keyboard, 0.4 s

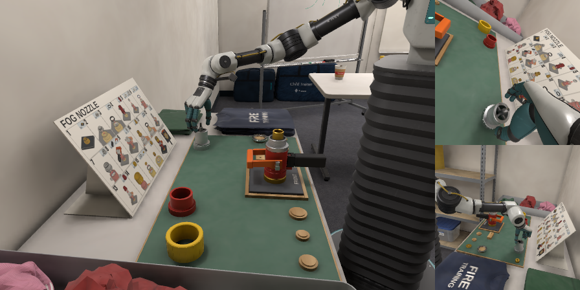R -68 387 1021, 1 100 0, -60 0 -80, 64, tips 15 7 124, 24 87 125, 6 87 125, -10 40 66, -22 39 60. Base. Camera 490, -1 42 91, 100 2 0

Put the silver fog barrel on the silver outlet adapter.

> f14
